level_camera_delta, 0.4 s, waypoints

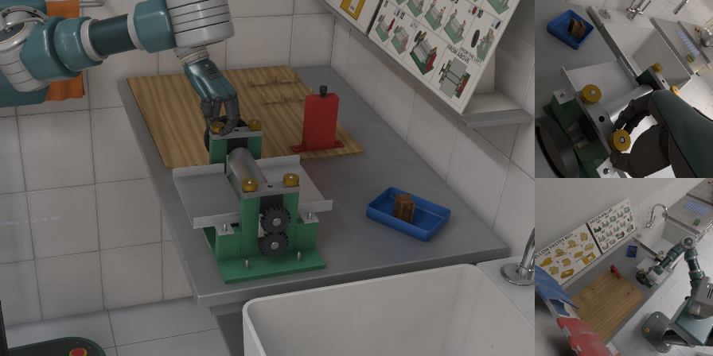R -62 710 1402, 0 100 0, 73 0 -69, 27, tips 13 25 125, 25 66 125, 7 66 125, -10 43 56, -22 42 51. Base. Camera 1739, 3 51 86, 100 -6 0

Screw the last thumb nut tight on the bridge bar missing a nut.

R499500499502401501508t502498500i499504500m500504500r500499504l500499503 B500500500
